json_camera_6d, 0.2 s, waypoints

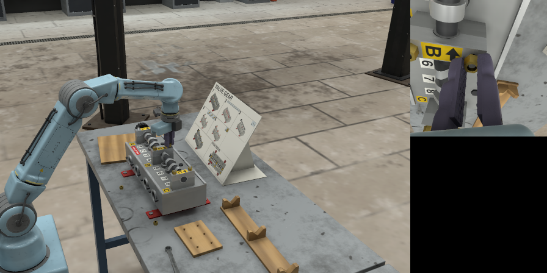R -126 19 1652, -2 90 43, 66 -31 69, 12. Base. Camera 922, 1 -90 -43
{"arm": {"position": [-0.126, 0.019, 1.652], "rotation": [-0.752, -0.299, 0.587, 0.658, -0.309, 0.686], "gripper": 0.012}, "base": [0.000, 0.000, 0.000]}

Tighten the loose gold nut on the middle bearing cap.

{"arm": {"position": [-0.124, 0.021, 1.649], "rotation": [-0.365, -0.405, 0.838, 0.931, -0.139, 0.338], "gripper": 0.000}, "base": [0.000, 0.000, 0.000]}
